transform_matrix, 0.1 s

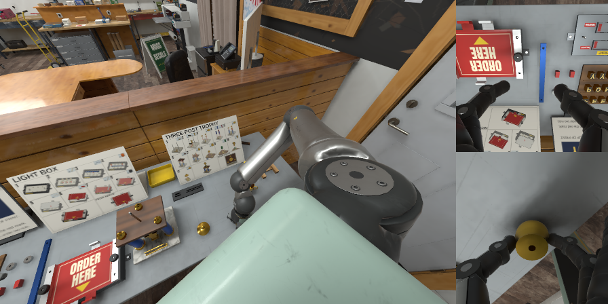R 247 -232 34, 0 0 -100, -87 -49 0, 37, tips 0 -28 145, 23 90 139, 0 27 146, -23 90 139. L 513 499 262, 0 0 -100, 33 94 0, 55, tips 0 37 144, 23 -102 129, 0 -36 147, -23 -103 129. Base. Camera 115 -49 785, 51 -42 -75, -63 -77 0
right matrix: 0.491 -0.871 -0.003 0.247 -0.871 -0.491 0.004 -0.232 -0.005 0.001 -1.000 0.034; gripper: 0.037; thumb: 0.000 -0.028 0.145; index: 0.023 0.090 0.139; middle: 0.000 0.027 0.146; ring: -0.023 0.090 0.139
left matrix: -0.943 0.333 -0.005 0.513 0.333 0.943 -0.002 0.499 0.004 -0.003 -1.000 0.262; gripper: 0.055; thumb: 0.000 0.037 0.144; index: 0.023 -0.102 0.129; middle: 0.000 -0.036 0.147; ring: -0.023 -0.103 0.129
base: 0.000 0.000 0.000

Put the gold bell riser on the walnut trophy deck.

right matrix: 0.582 -0.813 -0.008 0.256 -0.813 -0.582 0.007 -0.215 -0.010 0.002 -1.000 0.074; gripper: 0.022; thumb: 0.000 -0.015 0.141; index: 0.023 0.086 0.141; middle: 0.000 0.007 0.140; ring: -0.023 0.085 0.142
left matrix: -0.943 0.333 -0.005 0.513 0.333 0.943 -0.002 0.499 0.004 -0.004 -1.000 0.262; gripper: 0.056; thumb: 0.000 0.038 0.145; index: 0.023 -0.101 0.130; ring: -0.023 -0.102 0.129
